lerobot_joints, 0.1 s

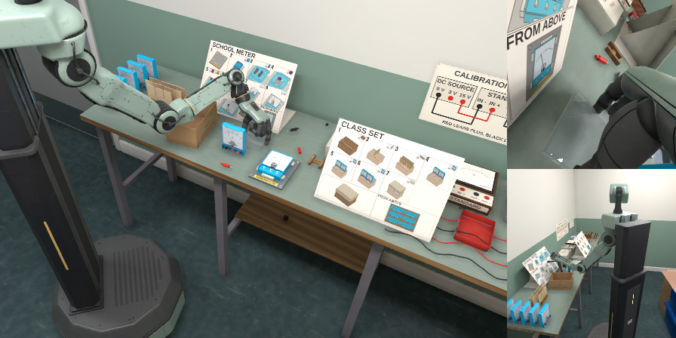R joints -27 34 67 -41 -97 58, 683 153 819, -16 -20 -97, 73 -68 2, 61, tips 19 0 149, 19 108 150, 8 53 82, -13 49 73. Torso joints 614. Base. Camera 282 -1187 1947, 21 70 -68, 96 -26 2
{"j1.pos": -26.5, "j2.pos": 34.2, "j3.pos": 67.2, "j4.pos": -40.7, "j5.pos": -97.4, "j6.pos": 57.7, "grip.pos": 53, "thumb_x.pos": 19.2, "thumb_y.pos": 0.0, "thumb_z.pos": 148.7, "index_x.pos": 19.5, "index_y.pos": 108.4, "index_z.pos": 149.9, "middle_x.pos": 7.8, "middle_y.pos": 52.6, "middle_z.pos": 81.6, "ring_x.pos": -13.3, "ring_y.pos": 48.7, "ring_z.pos": 72.7, "t1.pos": 613.6, "forward.pos": 0.0, "left.pos": 0.0, "turn_left.pos": 0.0}

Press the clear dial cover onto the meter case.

{"j1.pos": -26.5, "j2.pos": 33.6, "j3.pos": 70.1, "j4.pos": -41.1, "j5.pos": -98.4, "j6.pos": 56.8, "grip.pos": 41, "thumb_x.pos": 20.6, "thumb_y.pos": 30.9, "thumb_z.pos": 148.1, "index_x.pos": 21.7, "index_y.pos": 78.8, "index_z.pos": 148.5, "middle_x.pos": 7.8, "middle_y.pos": 52.6, "middle_z.pos": 78.7, "ring_x.pos": -13.3, "ring_y.pos": 49.8, "ring_z.pos": 69.7, "t1.pos": 613.6, "forward.pos": 0.1, "left.pos": 0.0, "turn_left.pos": 0.0}
